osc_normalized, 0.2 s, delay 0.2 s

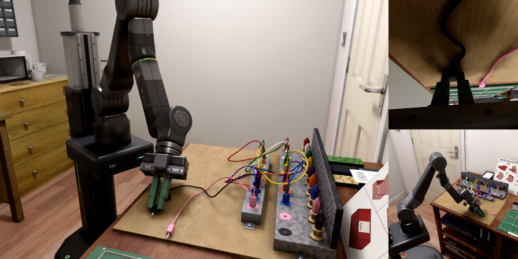R 606 -185 25, 37 -58 -72, 84 55 -1, 11. Camera 1119 -547 407, -69 66 -30, 69 73 0

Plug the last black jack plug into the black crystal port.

[0.014, 0.006, 0.031, 0.000, 0.000, 0.000, 1.00]
